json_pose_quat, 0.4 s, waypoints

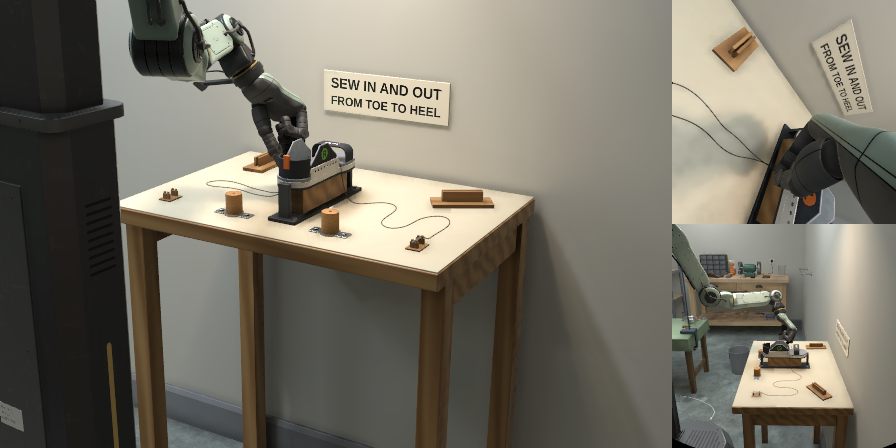R 584 114 885, -28 -41 -87, 95 -22 -20, 0, tips 18 47 149, 22 62 150, 8 53 82, -13 49 73. Base. Camera -889 -977 1380, 79 52 -33, 55 -83 1
{"arm": {"position": [0.584, 0.114, 0.885], "rotation": [0.069, 0.743, 0.619, -0.245], "gripper": 0.000, "thumb": [0.018, 0.047, 0.149], "index": [0.022, 0.062, 0.150], "middle": [0.008, 0.053, 0.082], "ring": [-0.013, 0.049, 0.073]}, "base": [0.000, 0.000, 0.000]}

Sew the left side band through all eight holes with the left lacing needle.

{"arm": {"position": [0.584, 0.111, 0.885], "rotation": [0.070, 0.742, 0.619, -0.246], "thumb": [0.020, 0.054, 0.147], "index": [0.024, 0.055, 0.148], "middle": [0.008, 0.052, 0.081], "ring": [-0.013, 0.049, 0.072]}}
